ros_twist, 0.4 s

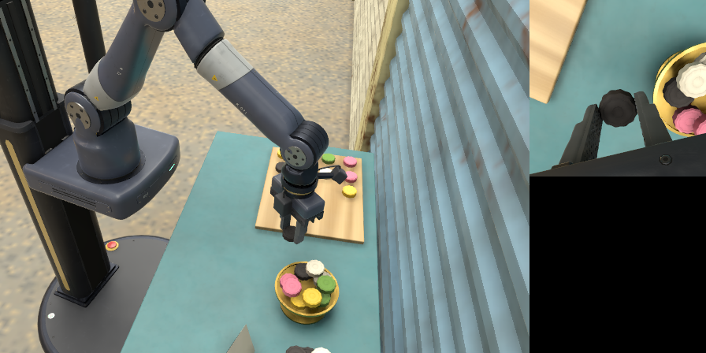R 556 -56 106, -1 1 -100, 84 -55 -1, 36. Base. Camera 699 -669 792, -25 71 -65, 93 37 5

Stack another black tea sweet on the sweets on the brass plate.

twist: {linear: {x: 0.073, y: -0.154, z: 0.002}, angular: {x: 0.01, y: 0.00, z: 0.33}}
gripper: {position: 0.033}
cmd_vel: {linear: {x: 0.000, y: 0.000}, angular: {z: 0.000}}
